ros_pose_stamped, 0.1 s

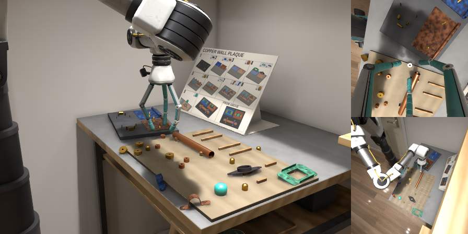R 463 -172 52, 0 0 -100, 90 -43 0, 59, tips 0 -34 200, 32 18 200, -33 19 200. Base. Camera -274 -927 406, 70 66 -29, 69 -73 -1
pose: {position: {x: 0.4627, y: -0.1723, z: 0.0522}, orientation: {x: -0.845, y: -0.535, z: 0.000, w: 0.001}}
gripper: {position: 0.0592}
thumb: {thumb_x: 0.0000, thumb_y: -0.0337, thumb_z: 0.1995}
index: {index_x: 0.0319, index_y: 0.0182, index_z: 0.1996}
middle: {middle_x: -0.0326, middle_y: 0.0187, middle_z: 0.1997}
base: {forward: 0.0000, left: 0.0000, turn_left: 0.000}

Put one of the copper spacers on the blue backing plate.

pose: {position: {x: 0.4624, y: -0.1725, z: 0.0517}, orientation: {x: -0.845, y: -0.535, z: 0.001, w: 0.001}}
gripper: {position: 0.0381}
thumb: {thumb_x: 0.0000, thumb_y: -0.0217, thumb_z: 0.1995}
index: {index_x: 0.0209, index_y: 0.0122, index_z: 0.1997}
middle: {middle_x: -0.0216, middle_y: 0.0127, middle_z: 0.1997}
base: {forward: -0.0001, left: 0.0000, turn_left: 0.000}
